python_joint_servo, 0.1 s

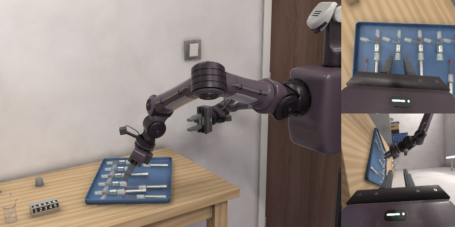R joints 68 -9 -69 43 -46 49 125, 494 293 150, -34 94 0, 0 0 100, 30. L joints 20 112 -44 107 -50 -13 -27, 388 627 45, 28 41 -87, 82 -57 0, 29. Torso joints 639. Camera -916 1176 633, 84 -47 -25, -50 -87 -3
right.servo_j([1.179, -0.153, -1.205, 0.744, -0.796, 0.852, 2.185])
right.gripper.move(0.030)
left.servo_j([0.356, 1.962, -0.771, 1.860, -0.866, -0.227, -0.466])
left.gripper.move(0.029)
torso.move(0.639)

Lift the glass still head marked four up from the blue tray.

right.servo_j([1.178, -0.152, -1.204, 0.747, -0.796, 0.851, 2.184])
left.servo_j([0.326, 1.907, -0.770, 1.805, -0.840, -0.251, -0.499])
left.gripper.move(0.027)
